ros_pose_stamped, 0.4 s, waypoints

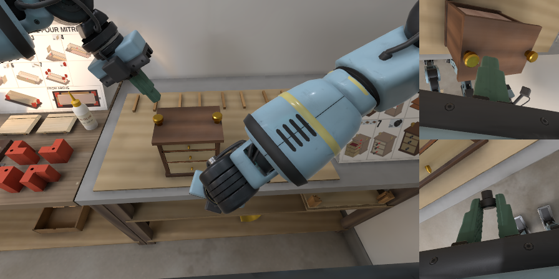R 395 -22 54, 34 9 -94, -26 -95 -19, 19. L 550 103 247, -1 -46 -89, -1 -89 46, 0. Base. Head -3 50. Camera 186 -5 519, 64 -3 -77, -5 -100 0
right_pose: {position: {x: 0.3945, y: -0.0217, z: 0.0543}, orientation: {x: -0.973, y: 0.144, z: -0.164, w: 0.073}}
right_gripper: {position: 0.0186}
left_pose: {position: {x: 0.5503, y: 0.1029, z: 0.2471}, orientation: {x: 0.971, y: -0.004, z: -0.006, w: 0.239}}
left_gripper: {position: 0.0000}
base: {forward: 0.0000, left: 0.0000, turn_left: 0.000}
head: {pan: -0.052, tilt: 0.874}

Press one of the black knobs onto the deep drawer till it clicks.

right_pose: {position: {x: 0.4234, y: 0.0311, z: 0.0586}, orientation: {x: -0.937, y: 0.007, z: -0.349, w: 0.010}}
right_gripper: {position: 0.0127}
left_pose: {position: {x: 0.5685, y: 0.0831, z: 0.2101}, orientation: {x: 0.962, y: -0.005, z: -0.002, w: 0.274}}
base: {forward: -0.0002, left: 0.0000, turn_left: 0.000}
head: {pan: -0.054, tilt: 0.874}
